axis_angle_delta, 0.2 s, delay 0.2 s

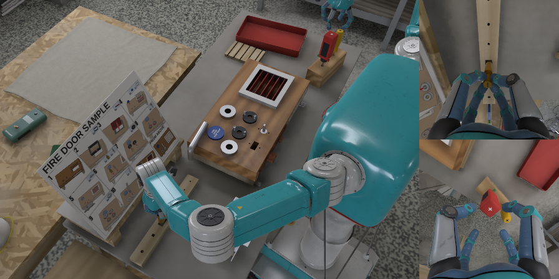R 349 -406 283, -1 1 -100, -5 -100 -1, 61, tips 0 -37 123, 38 0 123, 0 38 123, -37 0 123. L 419 490 99, 0 0 -100, -60 -80 0, 9, tips 0 11 123, 15 0 123, 0 -11 122, -9 0 122. Base. Camera -56 842 1229, 37 -47 -80, -79 -62 -1

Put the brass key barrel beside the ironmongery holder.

right position: 0.0 0.0 0.0; gripper: 6.2; thumb: 0.0 0.0 0.0; index: 0.0 0.0 0.0; middle: 0.0 0.0 0.0; ring: -0.1 0.0 0.0
left position: -0.2 0.2 -0.4; rotation: -0.52 -0.86 0.01 2.3; gripper: 0.0; thumb: 0.0 -1.5 -0.9; index: -2.8 0.1 -1.9; middle: -0.1 2.4 -1.6; ring: 1.8 0.1 -1.1
base: 0.0 0.0 0.0
